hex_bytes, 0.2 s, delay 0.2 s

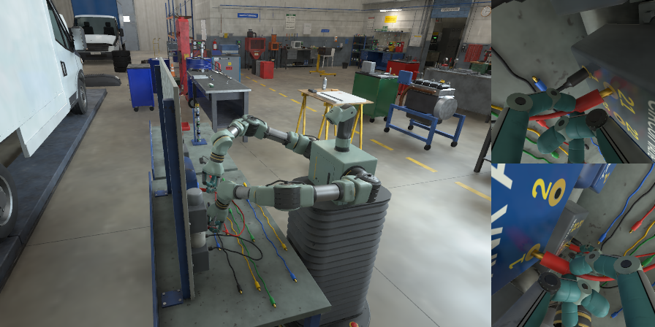R -160 670 1158, -27 95 -17, 92 31 25, 15, tips 0 28 103, 9 -1 132, -8 -1 132. L -149 832 1109, -36 92 14, -89 -30 -36, 15, tips 0 -28 102, 9 0 133, -9 0 133. Base. Camera 973, 1 42 91, 100 -1 0

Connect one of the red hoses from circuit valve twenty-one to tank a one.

800800800800800800E46800800800800800800800800800800800800800800800E61800800800800800800800800800800800800
